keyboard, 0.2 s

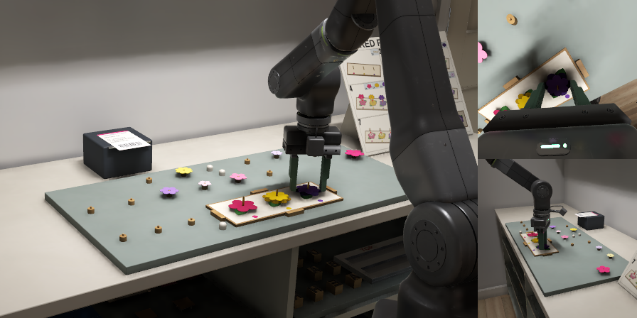R 171 554 1408, 0 100 0, 100 0 10, 51. Base. Camera 597, 2 34 94, 100 -5 0

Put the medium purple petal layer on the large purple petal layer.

> r2 z7
